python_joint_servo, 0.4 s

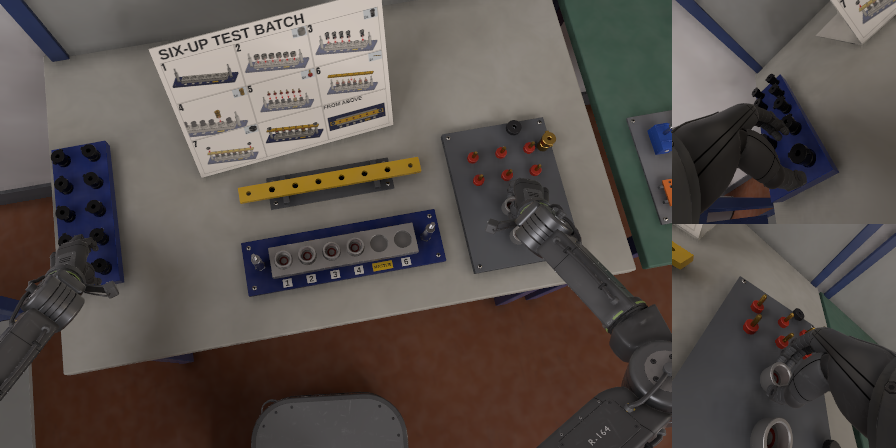R joints 90 63 -116 88 55 -39 61, 582 -401 27, 0 0 -100, 97 -23 0, 27, tips 13 20 104, 20 59 105, 5 60 105, -8 34 54, -18 33 48. L joints 103 80 -123 109 51 -46 61, 501 413 64, 0 1 -100, -97 -23 0, 51, tips 13 -7 104, 20 -71 105, 5 -72 105, -8 -33 56, -18 -33 50. Torso joints 749. Base. Camera 264 -34 1170, 25 -1 -97, -6 -100 0
right.servo_j([1.579, 1.106, -2.032, 1.539, 0.955, -0.678, 1.070])
right.gripper.move(0.027)
right.move_thumb(0.013, 0.020, 0.104)
right.move_index(0.020, 0.059, 0.105)
right.move_middle(0.005, 0.060, 0.105)
right.move_ring(-0.008, 0.034, 0.054)
right.move_little(-0.018, 0.033, 0.048)
left.servo_j([1.796, 1.395, -2.151, 1.897, 0.891, -0.809, 1.067])
left.gripper.move(0.051)
left.move_thumb(0.013, -0.007, 0.104)
left.move_index(0.020, -0.071, 0.105)
left.move_middle(0.005, -0.072, 0.105)
left.move_ring(-0.008, -0.033, 0.056)
left.move_little(-0.018, -0.033, 0.050)
torso.move(0.749)
base.move(0.000, 0.000, 0.000)

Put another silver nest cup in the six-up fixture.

right.servo_j([1.602, 1.116, -2.026, 1.557, 0.976, -0.702, 1.048])
right.gripper.move(0.012)
right.move_thumb(0.013, 0.030, 0.102)
right.move_index(0.019, 0.053, 0.103)
right.move_middle(0.005, 0.053, 0.103)
right.move_ring(-0.008, 0.034, 0.050)
right.move_little(-0.017, 0.033, 0.045)
left.move_middle(0.005, -0.071, 0.105)
left.move_ring(-0.008, -0.034, 0.055)
left.move_little(-0.017, -0.032, 0.049)
base.move(0.000, 0.000, 0.001)
